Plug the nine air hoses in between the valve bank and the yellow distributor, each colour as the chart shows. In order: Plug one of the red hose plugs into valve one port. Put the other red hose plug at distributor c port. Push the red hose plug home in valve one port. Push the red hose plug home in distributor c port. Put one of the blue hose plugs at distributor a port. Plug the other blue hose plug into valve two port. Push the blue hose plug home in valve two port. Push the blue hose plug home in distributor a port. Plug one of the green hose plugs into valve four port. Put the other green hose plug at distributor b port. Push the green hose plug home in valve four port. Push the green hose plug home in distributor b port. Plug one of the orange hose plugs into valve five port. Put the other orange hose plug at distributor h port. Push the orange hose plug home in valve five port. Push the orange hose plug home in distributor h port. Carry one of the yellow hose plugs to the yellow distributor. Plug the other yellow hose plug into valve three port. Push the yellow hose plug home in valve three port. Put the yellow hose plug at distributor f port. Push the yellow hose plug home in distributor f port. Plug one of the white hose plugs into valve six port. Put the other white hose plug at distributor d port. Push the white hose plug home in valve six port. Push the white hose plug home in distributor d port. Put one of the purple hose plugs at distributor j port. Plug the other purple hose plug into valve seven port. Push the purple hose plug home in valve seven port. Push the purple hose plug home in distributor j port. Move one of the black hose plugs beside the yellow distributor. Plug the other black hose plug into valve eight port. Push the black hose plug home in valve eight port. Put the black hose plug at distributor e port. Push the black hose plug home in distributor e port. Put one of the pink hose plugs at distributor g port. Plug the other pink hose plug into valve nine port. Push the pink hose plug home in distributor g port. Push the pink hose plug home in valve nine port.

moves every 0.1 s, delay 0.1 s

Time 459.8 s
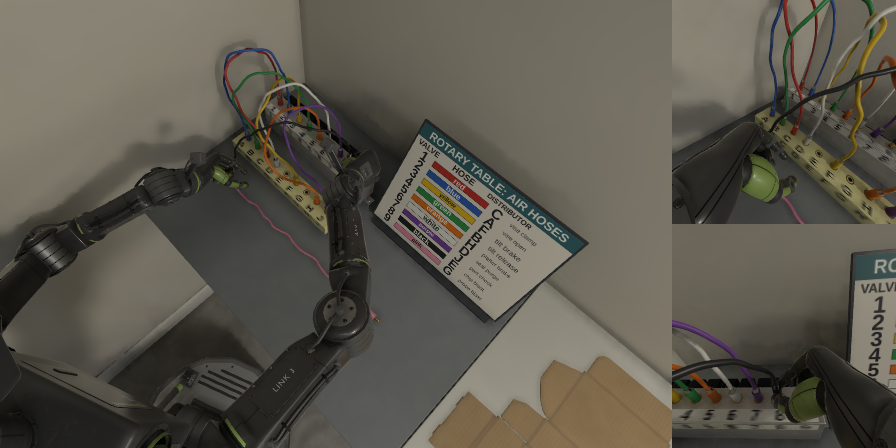C566 R513735394471576558588497547001t516535624i519558627m506545563r490544556l478542551e505681279 L444741384573568502519483403013t514473625i515432626m506457574r490459566l479461559e346725326

hold
hold
hold
hold
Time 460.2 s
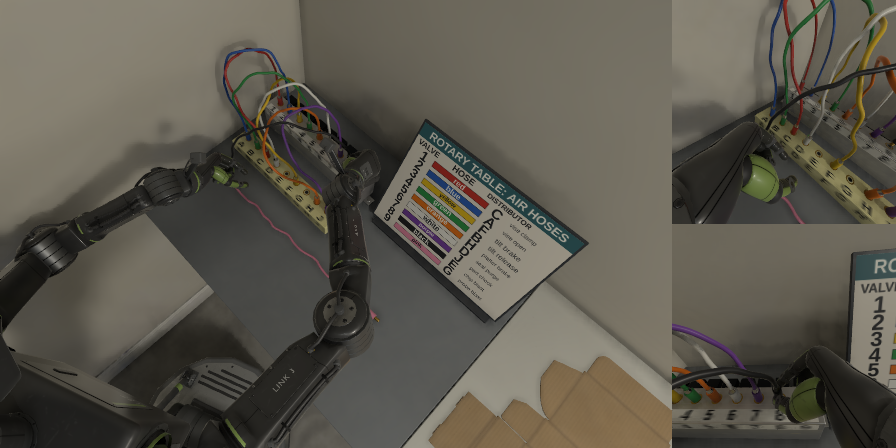C566 R513735394471576558588497547001t515535624i520558627m506545563r490544556l478542551e505681279 L444741384573568502519483403013t514473625i515432626m506457574r490459566l479461559e346725326

hold
hold
Rt505519493i500479491
hold
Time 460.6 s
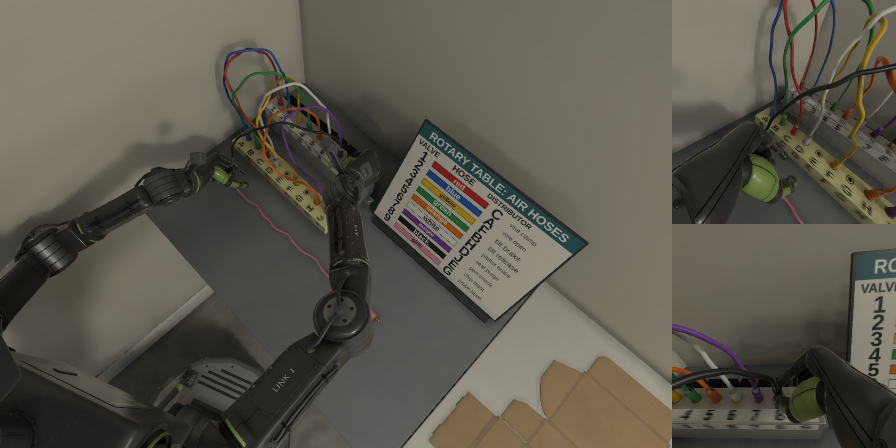C566 R513735394471576558588497547001t515535624i520558627m506545563r490544556l478542551e505681279 L444741384573568502519483403013t514473625i515432626m506457574r490459566l479461559e346725326

hold
hold
hold
R500500499499500502500
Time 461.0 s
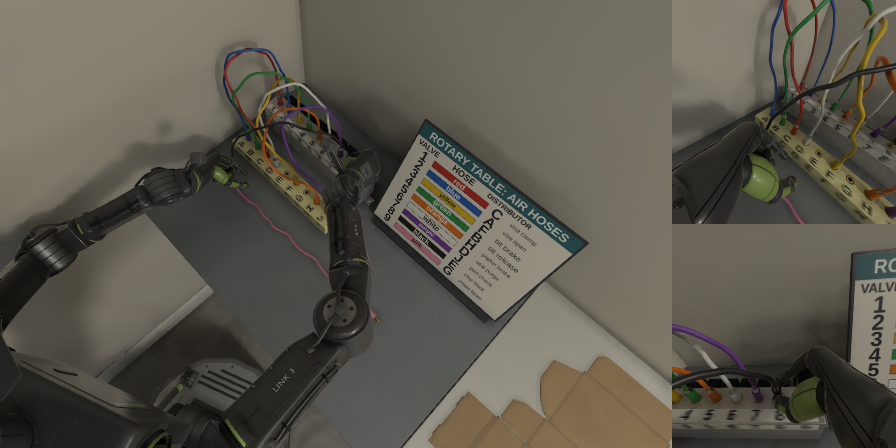C566 R513735394471576558588497547001t516535624i521558627m506545563r490544556l478542551e505681279 L444741384573568502519483403013t514473625i515432626m506457574r490459566l479461559e346725326

R500501499498500504500t506519493
R500501499
R502502499
R502503499
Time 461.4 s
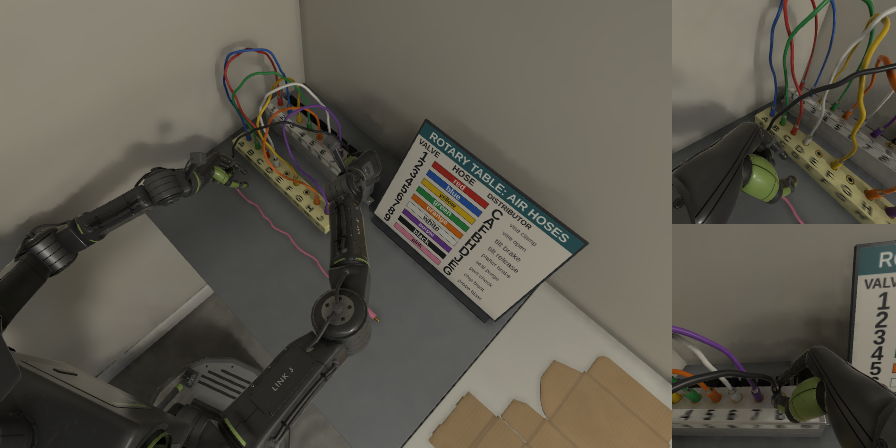C566 R514736394469576557588501547002t517535624i521557627m506545563r490544556l478542551e504682280 L444741384573568502519483403013t514473625i515432626m506457574r490459566l479461559e346725326

R501503498
R500501498
hold
Rt504523491i500476489
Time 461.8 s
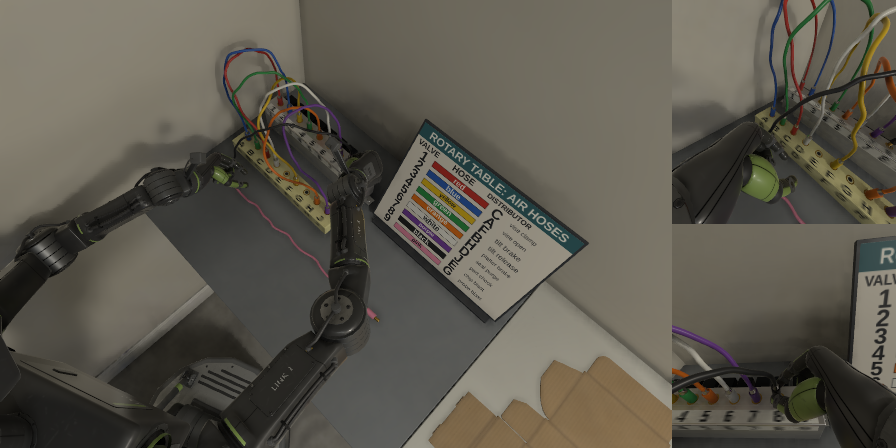C566 R514737394469576557588501547002t519535624i521557627m506545563r490544556l478542551e503683280 L444741384573568502519483403013t514473625i515432626m506457574r490459566l479461559e346725326

Rt504527488i501472486
Rt504531486i503469484
Rt503534483i506469483
Rt502535482i507467482
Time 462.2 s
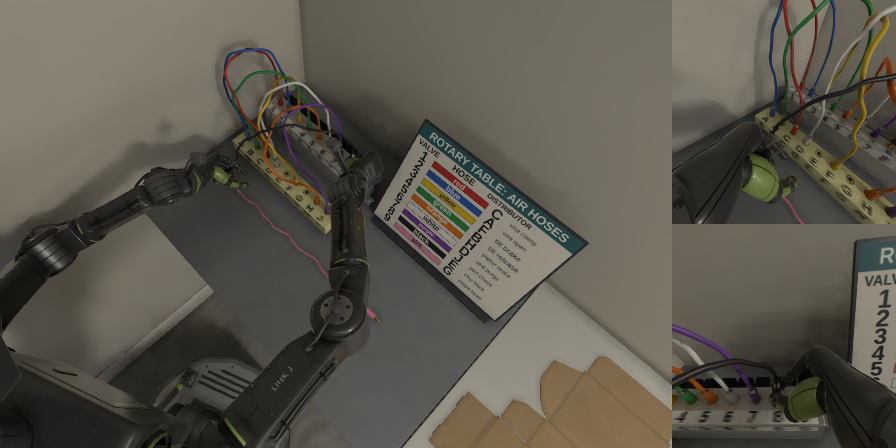C566 R515737394469576557588501547001t521535624i516557626m506545563r490544556l478542551e503683280 L444741384573568502519483403013t514473625i515432626m506457574r490459566l479461559e346725326

Rt501538480i508464479
hold
hold
Rt500537480
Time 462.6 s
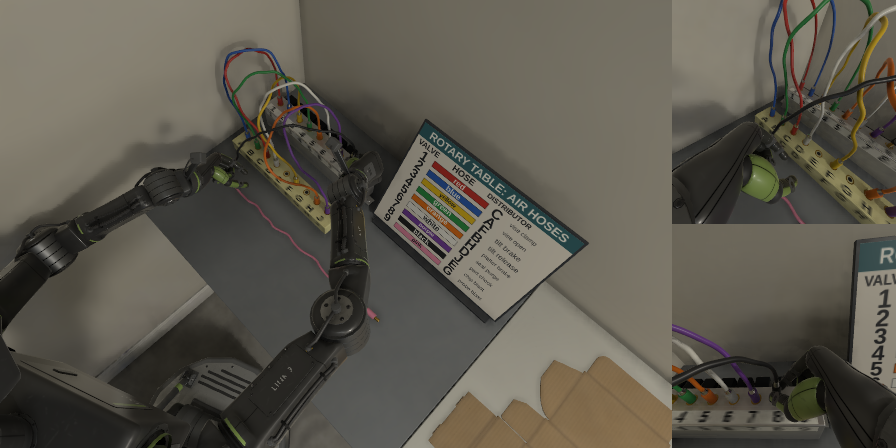C566 R515737394469576557588501547000t522536624i516557626m506545563r490544556l478542551e503683280 L444741384573568502519483403013t514473625i515432626m506457574r490459566l479461559e346725326

hold
R498498499
R499496499
R500495499t499537480i508463478
R501495499t497530486i506470485
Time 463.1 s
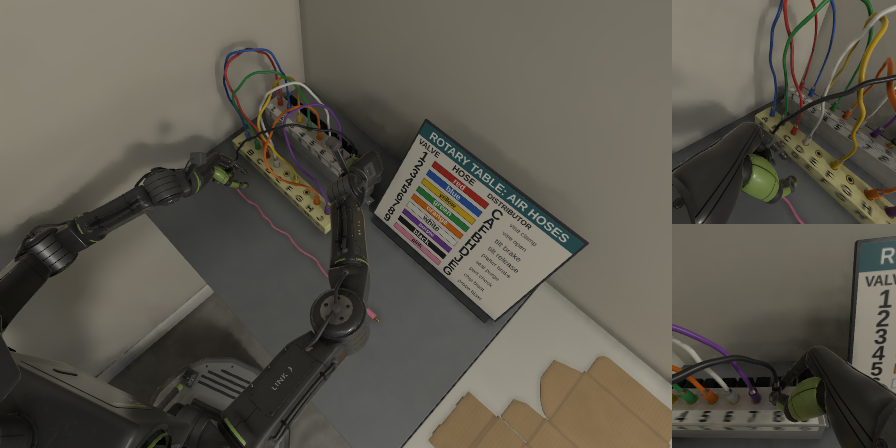C566 R514736394469576557588501547000t522536624i516556626m506545563r490544556l478542551e503683280 L444741384573568502519483403013t514473625i515432626m506457574r490459566l479461559e346725326

Rt495522491i504477490m500500499r499500499l500500499
Rt494518493i503481492
R499498498l501500500
Rt498519493
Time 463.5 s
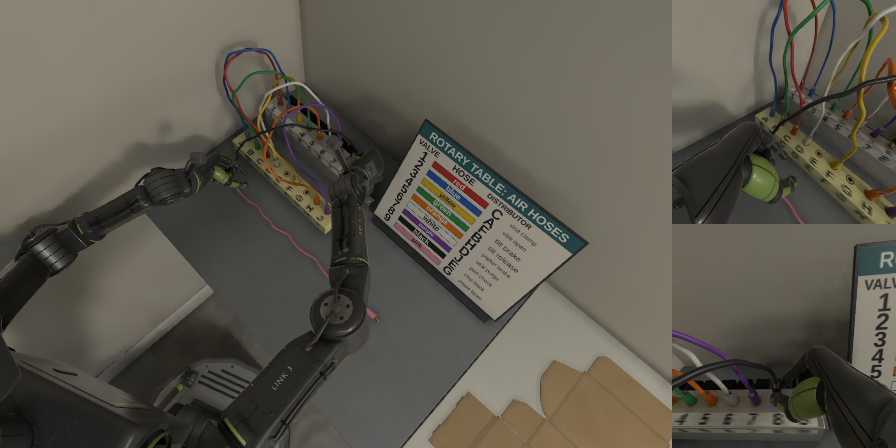C566 R515736394469576557588501547001t517535624i516557626m507545562r489544555l477542550e503682280 L444741384573568502519483403013t514473625i515432626m506457574r490459566l479461559e346725326

hold
hold
hold
Rt504520493m500500501
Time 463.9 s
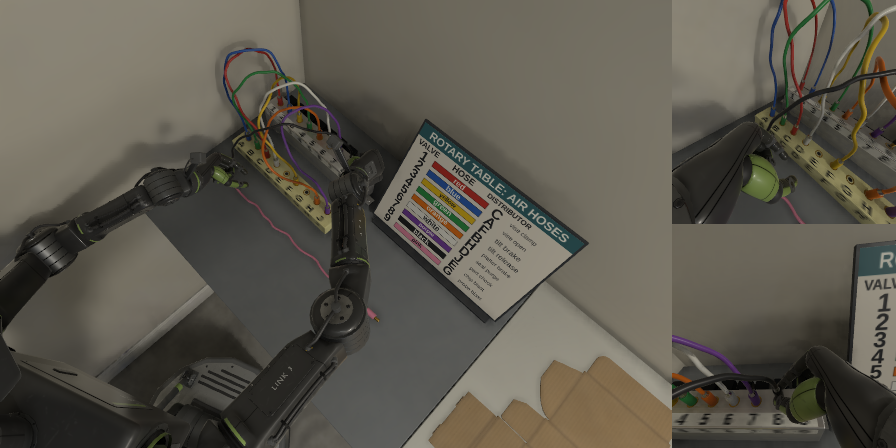C566 R515736394469576557588501547002t513535624i516557626m507545562r489544555l478542550e503682280 L444741384573568502519483403013t514473625i515432626m506457574r490459566l479461559e346725326

hold
hold
hold
hold
hold
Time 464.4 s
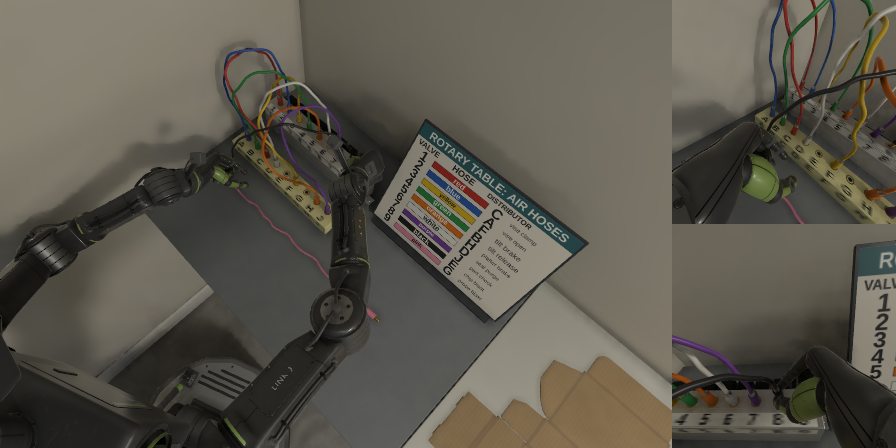C566 R515736394469576557588501547002t514534624i516557626m507545563r489544555l478542550e503682280 L444741384573568502519483403013t514473625i515432626m506457574r490459566l479461559e346725326

hold
hold
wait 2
Rt505520493i503482493l500499500
hold
